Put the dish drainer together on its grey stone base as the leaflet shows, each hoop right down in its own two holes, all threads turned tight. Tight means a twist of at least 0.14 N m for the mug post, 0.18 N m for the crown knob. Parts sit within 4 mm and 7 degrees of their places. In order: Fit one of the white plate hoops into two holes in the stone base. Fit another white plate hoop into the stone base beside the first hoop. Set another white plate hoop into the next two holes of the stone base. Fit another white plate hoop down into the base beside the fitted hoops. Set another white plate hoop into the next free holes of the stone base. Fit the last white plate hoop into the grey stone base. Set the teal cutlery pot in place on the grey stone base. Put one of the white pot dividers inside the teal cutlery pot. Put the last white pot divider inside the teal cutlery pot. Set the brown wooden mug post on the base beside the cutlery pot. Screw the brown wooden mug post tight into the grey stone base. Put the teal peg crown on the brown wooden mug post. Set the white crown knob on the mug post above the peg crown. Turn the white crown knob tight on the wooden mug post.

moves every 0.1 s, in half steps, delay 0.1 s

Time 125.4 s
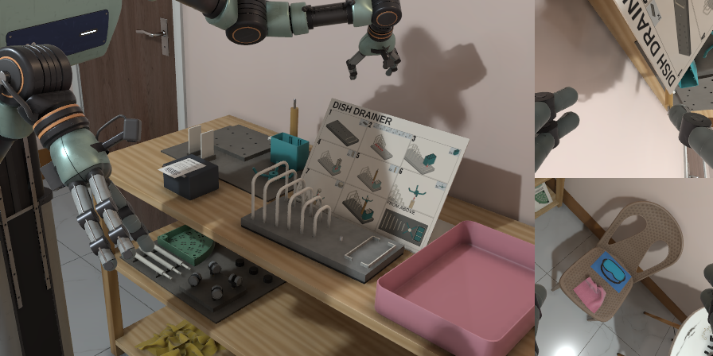C526 R460599407552576460498455411126t500425646i512574647m488574647e376613445 L567615649502581559402514484076t500547646i512454647m488454647e486575616

L499472506504532517500
L498476502502530514500
L496484502501518510500
hold
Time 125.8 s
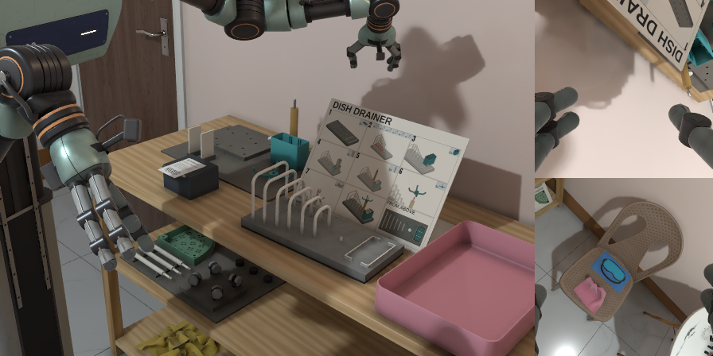C526 R459599407552576460498455411126t500425646i512574647m488574647e376613445 L567610651506580559400503506076t500547646i512454647m488454647e485573619

hold
hold
hold
hold
hold
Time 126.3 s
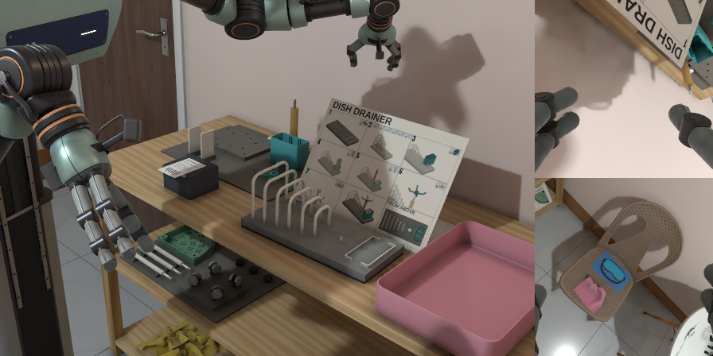C526 R460599407552576460498455411126t500425646i512574647m488574647e376613445 L567610651506580559400502507076t500547646i512454647m488454647e485573619

hold
B498504505
B493515517
B486529533
L496504514 B481539545
